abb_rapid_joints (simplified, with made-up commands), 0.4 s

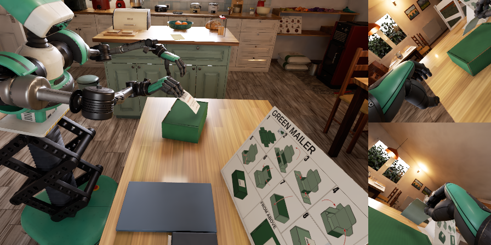R joints 95 10 -105 97 -14 -104 103, 609 36 977, 86 -21 -46, 45 -11 89, 0, tips 15 42 124, 21 54 125, 4 53 124, -13 49 121, -27 52 109. L joints 34 70 -12 106 81 -52 -4, 579 328 951, 27 -17 -95, -87 37 -31, 55, tips 15 -12 125, 21 -82 126, 4 -82 125, -13 -83 122, -28 -85 109. Torso joints 189. Base. Camera 622 -892 1400, 1 85 -52, 100 1 3
T_ROB_R: MoveAbsJ [95.2,9.8,-104.9,96.9,-14.0,-104.3,103.3], v10, fine, tool0;
T_ROB_R: g_MoveTo 0.0;
T_ROB_R: Set_thumb [15.1,42.4,123.9];
T_ROB_R: Set_index [20.6,54.1,124.7];
T_ROB_R: Set_middle [4.2,53.1,123.9];
T_ROB_R: Set_ring [-12.7,48.7,121.4];
T_ROB_R: Set_little [-27.2,51.9,109.3];
T_ROB_L: MoveAbsJ [34.5,69.7,-11.8,105.7,81.3,-51.7,-4.1], v10, fine, tool0;
T_ROB_L: g_MoveTo 55.2;
T_ROB_L: Set_thumb [14.8,-11.6,124.6];
T_ROB_L: Set_index [21.1,-81.7,125.6];
T_ROB_L: Set_middle [4.1,-82.0,125.2];
T_ROB_L: Set_ring [-12.6,-83.1,121.8];
T_ROB_L: Set_little [-27.5,-85.2,109.4];
Set_torso [189.3];
Set_base [0.0,0.0,0.0];

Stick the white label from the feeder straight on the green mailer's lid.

T_ROB_R: MoveAbsJ [92.9,11.1,-106.5,97.6,-15.9,-102.1,105.3], v50, fine, tool0;
T_ROB_R: Set_thumb [15.2,49.5,121.6];
T_ROB_R: Set_index [20.9,49.1,122.9];
T_ROB_R: Set_middle [4.1,49.5,122.5];
T_ROB_R: Set_ring [-12.7,49.1,121.4];
T_ROB_R: Set_little [-27.3,51.6,109.3];
T_ROB_L: MoveAbsJ [34.6,69.7,-11.9,105.6,81.2,-51.8,-4.1], v10, fine, tool0;
T_ROB_L: g_MoveTo 55.3;
T_ROB_L: Set_thumb [14.6,-11.7,124.7];
T_ROB_L: Set_index [21.0,-81.9,125.6];
T_ROB_L: Set_middle [4.2,-81.6,125.1];
T_ROB_L: Set_ring [-12.6,-83.0,121.8];
T_ROB_L: Set_little [-27.6,-85.3,109.4];
Set_base [0.0,0.1,0.0];
